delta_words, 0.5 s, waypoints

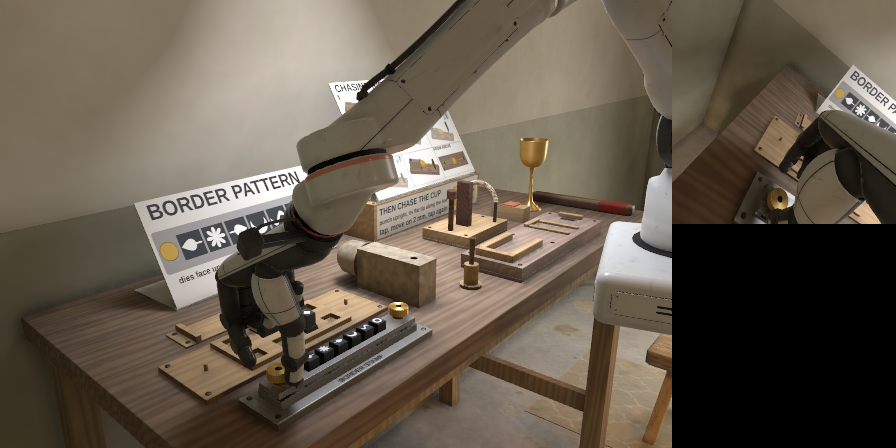R -99 357 610, 1 100 0, -72 1 69, 34, tips 11 24 177, 22 97 178, 9 62 105, -14 57 93, -31 56 84. Base. Camera 413, -1 29 96, 100 3 0

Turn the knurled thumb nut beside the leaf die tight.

R right 35 up 2 near 26 tipleft 1 close 12t510512499i500500501m500500500r500500500l500500500 B500500500
